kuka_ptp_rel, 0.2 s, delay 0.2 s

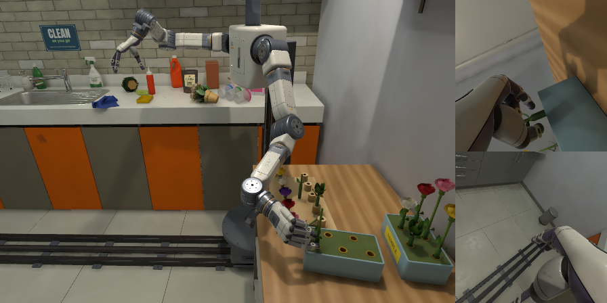R joints 91 30 -70 95 -120 93 -121, 617 -96 440, 0 0 -100, 100 0 0, 96, tips 15 -12 123, 21 106 124, 4 106 125, -13 107 122, -28 104 102. L joints 8 39 16 51 -46 -72 23, 271 820 94, -81 52 -29, -53 -85 -4, 15, tips 15 -26 124, 16 -67 125, 6 -44 67, -10 -41 59, -21 -39 54. Torso joints 867. Camera 708 1282 670, -33 -83 -45, -92 38 -2

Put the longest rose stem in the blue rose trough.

L: PTP_REL {A1 0.38, A2 -0.20, A3 -0.23, A4 0.23, A5 -0.16, A6 -0.44, A7 -0.22}
L: GRIP(14.2)
L: SET_ring({ring_x 0.0, ring_y 0.5, ring_z 1.6})
L: SET_little({little_x -0.4, little_y 0.2, little_z 2.2})
